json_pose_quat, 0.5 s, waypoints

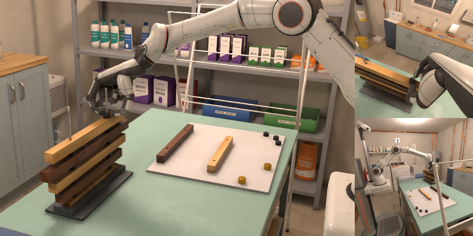R 843 -49 206, 1 34 -94, 100 -3 1, 13, tips 25 42 154, 25 90 156, 9 63 91, -15 60 80, -31 59 73. Base. Camera 221 1047 664, 32 -88 -34, -94 -35 2
{"arm": {"position": [0.843, -0.049, 0.206], "rotation": [0.119, -0.705, -0.687, -0.127], "gripper": 0.013, "thumb": [0.025, 0.042, 0.154], "index": [0.025, 0.090, 0.156], "middle": [0.009, 0.063, 0.091], "ring": [-0.015, 0.060, 0.080], "little": [-0.031, 0.059, 0.073]}, "base": [0.000, 0.000, 0.000]}

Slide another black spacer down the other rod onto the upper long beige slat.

{"arm": {"position": [0.790, -0.130, 0.231], "rotation": [0.105, -0.770, -0.614, -0.139], "gripper": 0.018, "thumb": [0.024, 0.039, 0.154], "index": [0.024, 0.094, 0.156], "middle": [0.009, 0.062, 0.105], "ring": [-0.014, 0.058, 0.091], "little": [-0.030, 0.056, 0.082]}}
